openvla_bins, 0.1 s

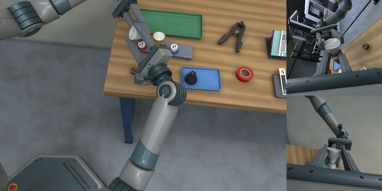R -33 -208 850, -45 -78 44, 52 -62 -58, 48. L 1 -211 882, 48 87 -12, -57 41 71, 27. Camera 845, 3 -45 -89

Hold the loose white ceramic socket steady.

128 128 128 137 129 134 79 128 128 128 128 128 128 35
